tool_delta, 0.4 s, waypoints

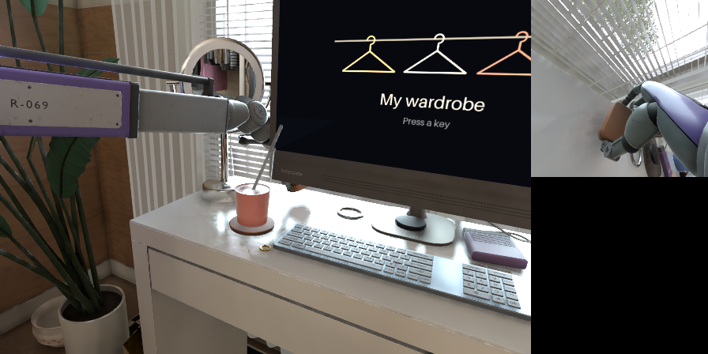R 104 287 885, 31 94 -16, 76 -14 64, 41, tips 15 2 122, 15 83 112, 7 32 70, -8 28 64, -16 31 56. Camera 335, 1 30 95, 100 -2 0

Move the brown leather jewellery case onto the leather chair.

R531374471530512455485t501514501i501490499m500500500r500500499l500500501
